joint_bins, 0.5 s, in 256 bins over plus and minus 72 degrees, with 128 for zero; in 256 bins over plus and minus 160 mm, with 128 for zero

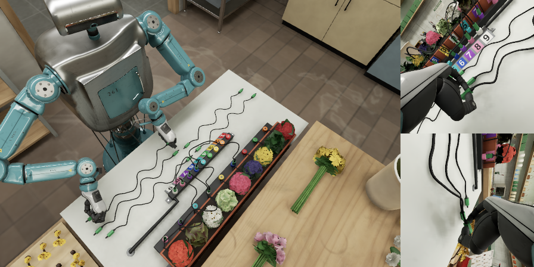R joints 46 72 -80 127 1 -86 55, 394 -424 882, 3 -67 -74, 100 4 0, 1, tips 18 34 106, 18 58 107, 7 44 63. L joints 50 17 -81 120 9 -107 84, 375 24 881, 0 5 -100, -100 -4 0, 1, tips 18 -35 106, 19 -57 108, 7 -44 64. Torso joints 337. Base. Camera 808 -325 1945, -30 40 -87, 74 67 5

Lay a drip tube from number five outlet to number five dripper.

130 130 130 132 131 127 126 0 129 131 126 129 126 126 128 129 128 128 128 128 128 128 128 128 0 128 128 128 128 128 128 128 128 127 128 128 128 128
